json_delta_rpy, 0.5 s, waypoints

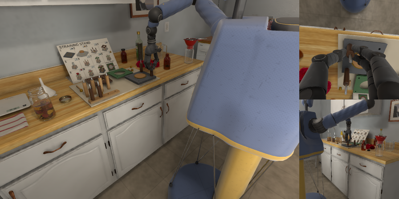R 586 -196 1014, 1 0 -100, 22 98 0, 11, tips 0 -17 176, 15 16 177, -15 16 177. Base. Camera -36 776 1426, 48 -71 -52, -84 -54 -2

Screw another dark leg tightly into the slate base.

{"arm": {"position": {"x": -1.4, "y": 1.1, "z": 1.7}, "rotation": {"roll": -0.1, "pitch": 0.2, "yaw": -38.7}, "grip": 0.00, "thumb": {"thumb_x": 0.0, "thumb_y": 29.1, "thumb_z": -14.7}, "index": {"index_x": 0.0, "index_y": -21.4, "index_z": -9.3}, "middle": {"middle_x": 0.0, "middle_y": -20.4, "middle_z": -9.6}}, "base": {"forward": 0.1, "left": 0.0, "turn_left": 0.0}}
